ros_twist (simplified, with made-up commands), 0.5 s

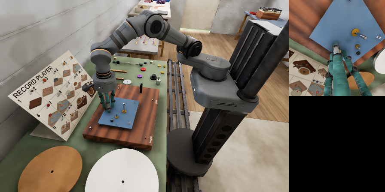R 591 207 90, 0 0 -100, -99 15 0, 36. Base. Camera 370 729 651, 5 -75 -66, -99 -12 6

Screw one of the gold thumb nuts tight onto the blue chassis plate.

twist: {linear: {x: -0.001, y: -0.001, z: 0.000}, angular: {x: 0.00, y: 0.00, z: 2.09}}
gripper: {position: 0.036}
cmd_vel: {linear: {x: 0.000, y: 0.000}, angular: {z: 0.000}}
